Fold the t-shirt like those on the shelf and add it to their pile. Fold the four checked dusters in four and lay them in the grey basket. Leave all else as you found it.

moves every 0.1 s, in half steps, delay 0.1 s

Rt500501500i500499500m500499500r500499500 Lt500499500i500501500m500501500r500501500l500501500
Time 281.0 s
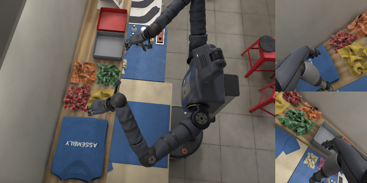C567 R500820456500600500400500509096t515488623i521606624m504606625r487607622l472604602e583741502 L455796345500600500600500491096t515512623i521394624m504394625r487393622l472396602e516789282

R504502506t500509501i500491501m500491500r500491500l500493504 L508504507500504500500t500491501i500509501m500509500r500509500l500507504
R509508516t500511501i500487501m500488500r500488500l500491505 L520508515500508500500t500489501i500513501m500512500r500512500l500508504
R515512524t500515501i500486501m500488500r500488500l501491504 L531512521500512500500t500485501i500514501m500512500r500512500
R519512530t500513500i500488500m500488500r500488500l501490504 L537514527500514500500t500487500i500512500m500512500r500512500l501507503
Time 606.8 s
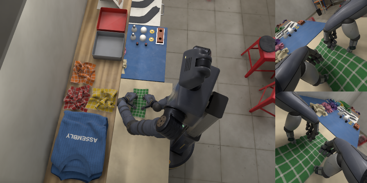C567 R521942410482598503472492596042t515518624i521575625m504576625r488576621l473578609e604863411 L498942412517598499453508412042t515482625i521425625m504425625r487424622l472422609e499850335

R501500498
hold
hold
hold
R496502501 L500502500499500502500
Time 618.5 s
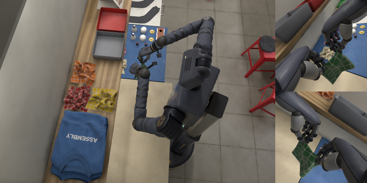C567 R514866462494598482400495502000t517545622i521559625m505555623r488553621l472555609e615803495 L505866443510598516566505425000t516457622i522442625m504441625r487446622l472445609e508853341

R488438530498484499500 L498438525500486500500e450452548
R488434528497486501500t500513494 L498434525502488501500e452446547
R490430528499486502500r500499500 L500430525502488501500e454438548
R491428526499486502500 L500428523502488501500e456432548
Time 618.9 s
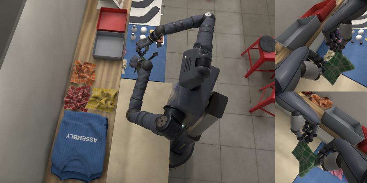C567 R511852469496598481401494490000t517545622i521558625m505554623r488553621l473555609e615797497 L504852449508598518573506432000t516457622i522442625m504441625r487446622l472445609e498843352

R491428526499488502500 L501428522502490501500e459430547
R492430525499488502500 L499428521502492501500e460426541
R490430522499488502500 L497430520502492501500e466420539
R489434520499490502500 L496434518499492502500e469420534
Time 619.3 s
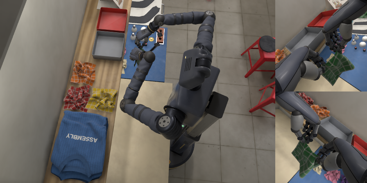C567 R509836475496598480402492480000t517545622i521558625m505554623r488552621l473554609e614794498 L504836454506598520578508438000t516457622i522442625m504441625r487446622l472445609e489828362

R488440517500492500500 L495438513499492502500e473422529
R487446514500492500500 L494444513502494501500e476430519
R485452512500492500500 L490452509502494501500e481438513
R484458509498494499500 L487458506500494500500e484444509
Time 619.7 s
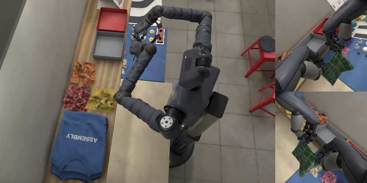C567 R507823478497598480404491474000t517545622i521558625m505554623r488552621l473554609e609795499 L503823457504598521582509443000t516457622i522442625m504441625r487446622l472445609e483811368

R481462506m500498500 L485462506500494500500e484446505
R477464505500498500500 L481464506501494498500e485450501
R477468507 L479466506501494498500e485448499
R475472506 L477470505500494500500e485448495
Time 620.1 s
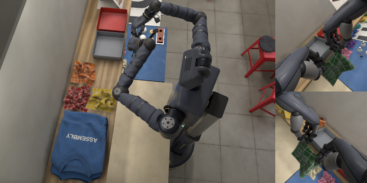C567 R502815480497598479405491471000t517545622i521558625m504554624r488552621l473554609e601797500 L499815459503598521584508447000t516457622i522442625m504441625r487446622l472445609e479799370

R477474505 L480474504502494501500e489452496
R482478504 L482478502502494501500e491462495
R486484504i499487496 L487484502500496500500e496474499
R493492502 L493492502e498484499
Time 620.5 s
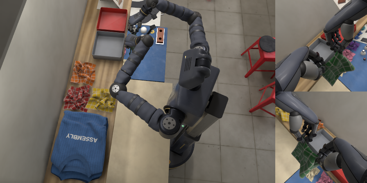C567 R498810481497598479405491471000t517545622i521558625m504553624r488552621l473554609e593798500 L495810460502598522587509451000t516457622i522442625m504441625r487446622l472445609e477788369

Rl500499500
R500500500t501514494m500498499r500499500
hold
hold
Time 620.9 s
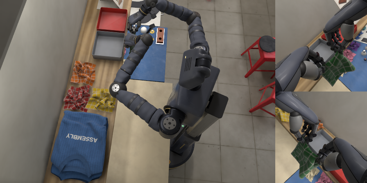C567 R497809482497598479405491471000t517544622i521558626m504553624r488552621l473554609e592798501 L494809460502598521587509451000t516457622i522442625m504441625r487446622l472445609e477786369

hold
hold
hold
hold
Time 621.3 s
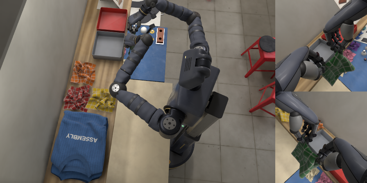C567 R497809481497598479405491471000t517544622i521558626m504553623r488551621l473554609e592798501 L494809460502598521587509451000t516457622i522442625m504441625r487446622l472445609e477786369

L501498498
hold
hold
hold
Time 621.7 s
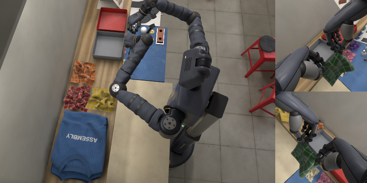C567 R497809481497598479405491471000t517544622i521558626m504553623r488551621l473554609e592798501 L494809460502598521587509451000t516457622i522442625m504441625r487446622l472445609e477786369

hold
hold
hold
hold
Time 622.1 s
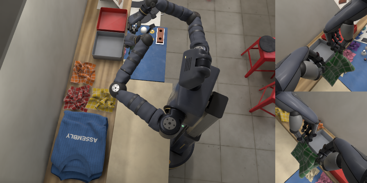C567 R497809481497598479405491471000t517544622i521558626m504553623r488551621l473554609e592798501 L494809460502598521587509451000t516457622i522442625m504441625r487446622l472445609e477786369

hold
R487502500 L487502500e492488491
R476504502 L475506500e488480485
R465506503499500497500 L466506501501500498500e485472482
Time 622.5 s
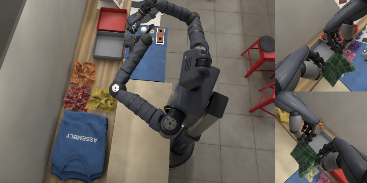C567 R495810482497598479405491471000t517544622i521558626m504553623r488551621l473554609e591799501 L493809460502598521587509451000t516457622i522442625m504441625r487446622l472445609e476785369

R458508505e473504497 L459508503499500497500e487470481
R456510504501500498500e453508495 L454510503499500497500e489472483
R456506504 L454508503e489472482
R454510503503500499500 L454510503501500498500e491474484
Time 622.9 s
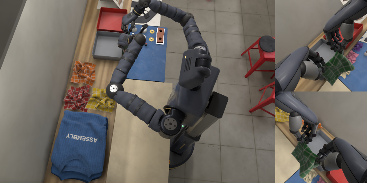C567 R486811483499598479404493471000t517545622i521558626m504553623r488551621l473554609e582800500 L484812461503598521587507451000t516457622i522442625m504441625r487446622l472445609e473779365

R454510505503500499500 L453510503499500497500e493476485
R456510504501500498500 L454510503499500497500
R459512503501500498500 L459512503
R458514505501500498500 L459512503499500497500
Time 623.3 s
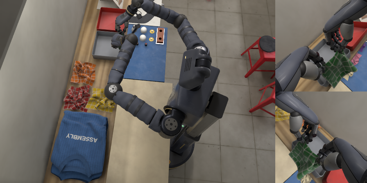C567 R477814484500598479404494471000t517544622i521558626m504553623r488551621l473554609e571801498 L474814462505598520587506451000t516457622i522442625m504441625r487446622l472445609e472775362

R461516504501500496500 L461516504
R463516504503502497500 L461518504499498497500
R463518504503502499500 L461520502499498497500
R463520502501502498500 L465520503499498497500
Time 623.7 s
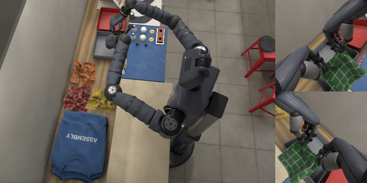C567 R468817485503598480404497472000t517544622i521558626m504553623r488551621l473554609e562801495 L465817463507598519587503451000t516457622i522442625m504441625r487446622l472445609e471778361

R465520503501502496500 L465520503499498497500
R467520504 L467520504499498497500
R470518502501500498500 L470520502499498497500
R472518503501500496500 L472518503499500497500e501506503
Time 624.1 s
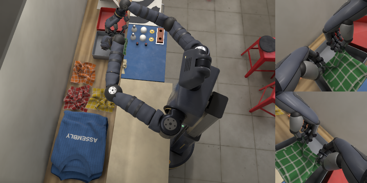C567 R460822485505598480404499472000t517545622i521558626m504553623r488551621l473554609e555801491 L458822464509598518588501453000t516457622i522442625m504441625r487446622l472445609e472781362

R472518503 L472518501499500497500e501502503
R472518503503502499500 L472518501
R474518502i499487495 L474518502499500497500
R474516502501500498500 L474516502
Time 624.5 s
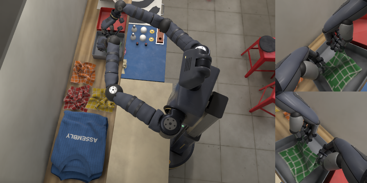C567 R454826486507598481404501473000t517545622i521558626m504552623r488551621l473554609e548800488 L451826465511598517588499453000t516457622i522442625m504441625r487446622l472445609e472782363

R476516502 L476516502
R478516503 L478516503500500500500
R480514502503500499500 L480514502
R485510501 L485510499498500499500
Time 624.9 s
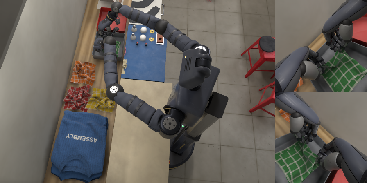C567 R449830487508598481404503473000t517545622i521558626m504552623r488551621l473554609e542799484 L446830465512598516588497453000t516457622i522442625m504441625r487446622l472445609e473785365

R489506501 L489506501
R496504501 L496504501
R500500500500500500500
R500500500
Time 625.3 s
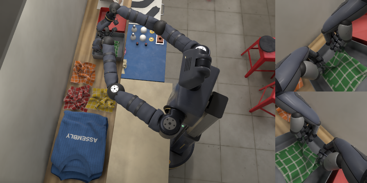C567 R447831487509598482404503473000t517545622i521558626m504552623r488551621l473554609e539798482 L444831466512598516588497452000t516457622i522442625m504441625r487446622l472445609e474786366

hold
hold
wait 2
R499502502 L498502499
R497506501503500499500 L496506501499500497500
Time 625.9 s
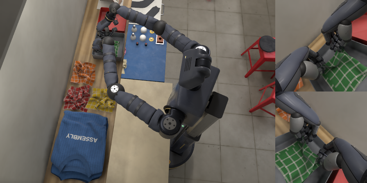C567 R447831487509598482404503473000t517545622i521558626m504552623r488551621l473554609e539798482 L444831465512598516588497453000t516457622i522442625m504441625r487446622l472445609e474786366

R496508499 L496508501497500497500
R496506499503500499500 L496508499496500499500
R498504499503500499500t500506497i500493497m500503501r499504501l499504501 Lt501494497i499506498m500502499r500497500l500496500
Rt499492501i500503499m500511502r499512501l498511501 Lt500508501i499496500m500495500r500491500l499492500
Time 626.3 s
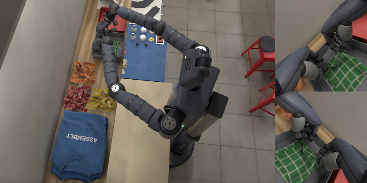C567 R446833487510598483404505473000t517545622i521558626m504552623r488551621l473554609e538798481 L443833466514598514588495453000t516457622i522442625m504441625r487446622l472445609e475786367

Rt498481502i500510500m500516502r500517500l500515500 Lt499517502i499490500m500490500r500490499l500489500
Rt498479502i500511500r500513499l500510500 Lt499518503i500489501m500490501r500491499l499487500
Rt499485502r500508500l501508499 Lr500491500l500491500
R500500500t500494501r500503500 Lm500498500
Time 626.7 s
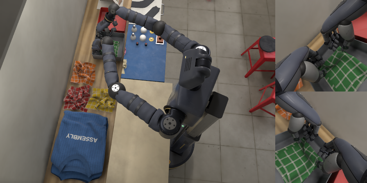C567 R446833487510598484404505473021t515530624i521566625m504566625r487566622l472567609e538798481 L443833465513598514588495453022t515470624i521434625m504433625r487437621l472434609e475786367

Rt500499500 Lt500501500l501498500
Rl500502500
Rt500501500
hold
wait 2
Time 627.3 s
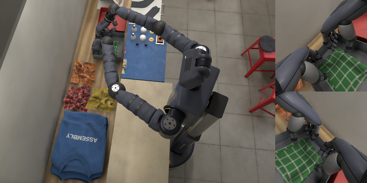C567 R446833487510598484404505473029t515525624i521569625m504568625r487569622l472572609e538798481 L443833465513598514588495453029t515475625i521431626m504431625r487430621l473429609e475786367

hold
R500498500 L500498500
R500496500 L500496500
R500494500 L500496500
R500494500 L500494500
R499494497 L500492500
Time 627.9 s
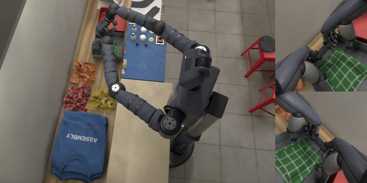C567 R446832487510598484404505473029t515525624i521569625m504568625r487569622l472572609e538798481 L443833466513598514588495453029t515475625i521431626m504431625r487430621l473429609e475786367

R501490498 L500490500
R500484500 L501486498502500501500
R502478501499500502500 L501476498501500503500
R503472499497500503500 L501470498501500503500
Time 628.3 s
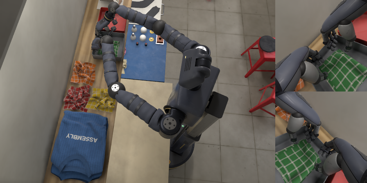C567 R446829487509598484404505473029t515525624i521569625m504568625r487569622l472572609e537797481 L443830465513598514588495453029t515475625i521431626m504431625r487430621l473429609e475785367

R503466499497500503500 L503466499503500503500
R502464501499500504500 L503466499503500503500
R502466501499500504500 L500466500503500503500
R500470500 L500468500
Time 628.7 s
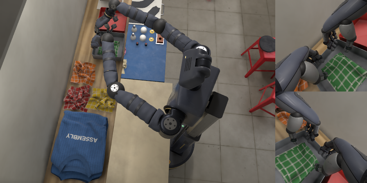C567 R446822487507598482404502473029t515525624i521569625m504568625r487569622l472572609e538795482 L443822465511598516588498452029t515475625i521431626m504431625r487430621l473429609e474782366

R500474500497500501500 L501474498502500501500
R500480500 L501482498502500501500e497482497
R502490501499500502500 Le499490497
L500496500
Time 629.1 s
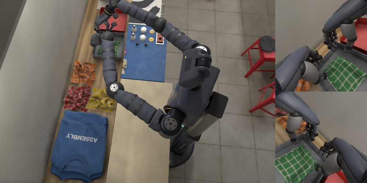C567 R446817487506598481404500473029t515525624i521569625m504568625r487569622l472572609e538792482 L443817465510598518588500453029t515475625i521431626m504431625r487430621l473429609e474779365

hold
hold
B499500501
B494500510
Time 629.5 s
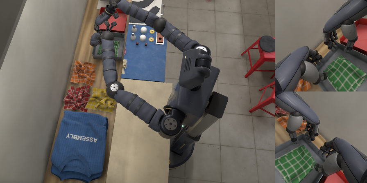C567 R446817487505598481404500473029t515525624i521569625m504568625r487569622l472572609e538793482 L443817466510598518588500452029t515475625i521431626m504431625r487430621l473429609e474778365

B485500527
R503496492 L503498492 B475499546
R503492486 B468498560
R504492482 B466498564
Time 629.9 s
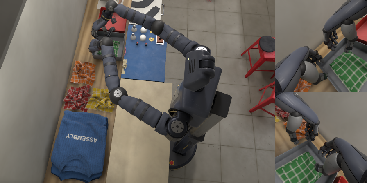C567 R442818473507598481407500464029t515525624i521569625m504568625r487569622l472572609e535793477 L441818451508598518592499461029t515475625i521431626m504431625r487430621l473429609e479778355

L504494489 B468498559
B473498549
L498504512 B481499533
R497506516 L497506516 B492499513
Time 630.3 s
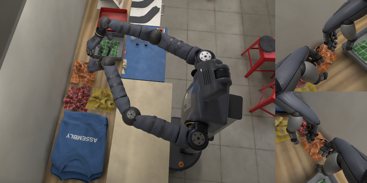C567 R439816440510598483414500449029t515525624i521569625m504568625r487569622l472572609e529793461 L442817418505598520597500476029t515475625i521431626m504431625r487430621l473429609e495779332

R497506514e502494507 L495504513
hold
R496502501
hold
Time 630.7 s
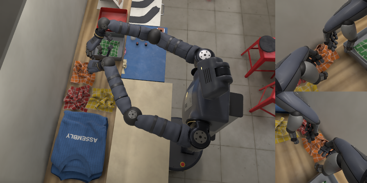C567 R438818441510598483414500448029t515525624i521569625m504568625r487569622l472572609e529792460 L441818419505598519597500477029t515475625i521431626m504431625r487430621l473429609e497778329

L506496496
hold
hold
hold
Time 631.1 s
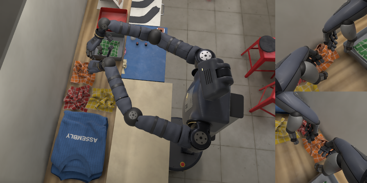C567 R439817440510598483414500448029t515525624i521569625m504568625r487569622l472572609e529792460 L442817418505598520597500477029t515475625i521431626m504431625r487430621l473429609e497778330

hold
R497504497502504501500t500499500m500501500r500501500 L494504492496506501500 B500500500
R498506495506508502500 L491506484494514500500
R495510496508510501500 L488510479491520501500
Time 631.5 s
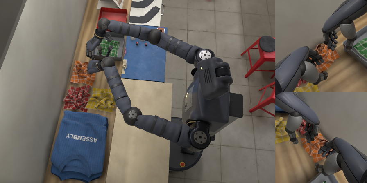C567 R438818440509598484413500450030t515525624i521569625m504569625r487570622l472572609e529792460 L441818418505598517597499474029t515475625i521431626m504431625r487430621l473429609e497778330

R491514497510514501500 L484514478489524502500
R489516496510514501500 L481516476487526502500
R491516497510514501500 L479516476487526502500
R491518497510514501500 L481518476488526504500
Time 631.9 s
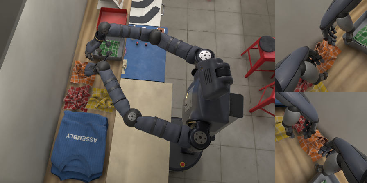C567 R436821440507599490409503459030t515524624i521569625m504569625r487570622l472572609e529794461 L437821412506600507590497457029t515475625i521431626m504431625r487430621l473429609e497780328

R491518497510514501500 L483518475488524504500
R493520496508514501500 L484518478489522502500
R493520496508512501500 L486518480490520503500
R492522497508510501500 L489522483492518504500
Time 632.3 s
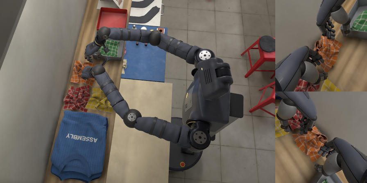C567 R434825439506600497405505469030t515524624i521569625m504569625r487570622l472572609e529795460 L433825407504600498581495442029t515475625i521431626m504431625r487430621l473429609e497781328

R492526497506508500500 L490526486492518504500
R495530496506508500500 L490530486492516504500
R495530496506508500500 L490532486494514504500
R494530498506508500500 L492530487494514504500
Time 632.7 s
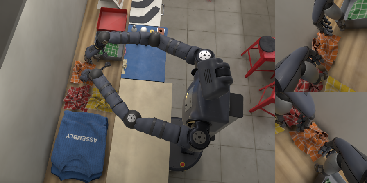C567 R433831439506600502403506476030t515524624i521569625m504569625r487570622l472572609e529797459 L431831404501600491573494432029t515475625i521431626m504431625r487430621l473429609e497784328

R496530499504506499500 L493528489494512504500
R498524499502504501500 L494524492497508503500
R498518499502504501500 L496518492497506501500
R498510499 L499510496
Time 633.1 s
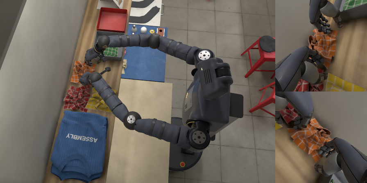C567 R432837439506600504402507481030t515524624i521569625m504569625r487570622l472572609e529800458 L429837401497599488567493426029t515475625i521431626m504431625r487430621l473429609e497788327

L500502500500502500500
hold
hold
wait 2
R499510502 L497512503
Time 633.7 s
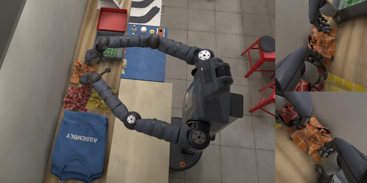C567 R431838439506600504402507481030t515524624i521569625m504569625r487570622l472572609e529800457 L429838401497599488566493425029t515475625i521431626m504431625r487430621l473429609e497788327

R499522504 L492522506
R499522504 L491522508
R499516502 L496514507
R500510500 L499510502
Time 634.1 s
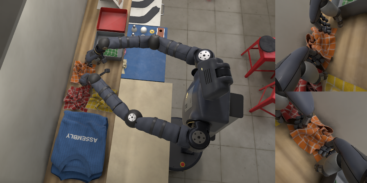C567 R431842439506600504402507481030t515524624i521569625m504569625r487570622l472572609e529802457 L427841402497599488566493425029t515475625i521431626m504431625r487430621l473429609e498790331

R501506498 L500506500
R505502498 L504504499
R511502499 L510504501
R516502501 L518504504
